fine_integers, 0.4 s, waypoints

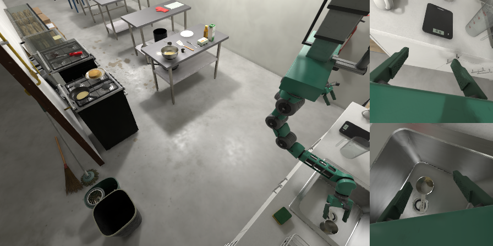R 545 -482 927, 30 -59 -75, -89 -46 0, 100. L 300 416 1047, 74 -24 -63, -26 -96 6, 104. Base. Camera -51 -1167 2154, -38 48 -79, 80 59 -2
54479,-48235,92669,22535,-13745,8509,9980,29976,41619,104675,26747,-3207,12555,10400,0,0,0

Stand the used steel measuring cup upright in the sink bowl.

49943,-48820,100998,22489,-13771,8468,9980,29975,41618,104680,26750,-3204,12562,10400,0,-1,1
